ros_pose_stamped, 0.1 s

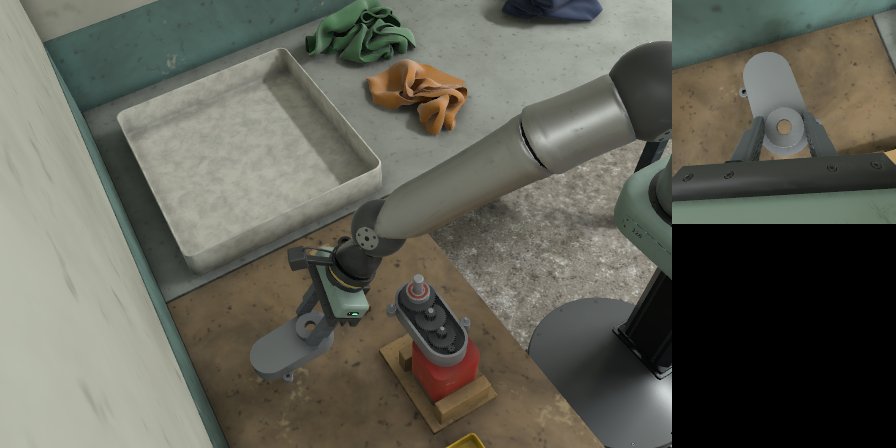R 704 -138 124, 53 -11 -84, -19 -98 1, 45. Camera 832 335 987, -23 -57 -79, -87 48 -9
pose: {position: {x: 0.7040, y: -0.1385, z: 0.1240}, orientation: {x: 0.955, y: -0.091, z: 0.279, w: 0.030}}
gripper: {position: 0.0450}

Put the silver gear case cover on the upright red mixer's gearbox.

pose: {position: {x: 0.6942, y: -0.1330, z: 0.1480}, orientation: {x: 0.960, y: -0.016, z: 0.281, w: 0.008}}
gripper: {position: 0.0352}
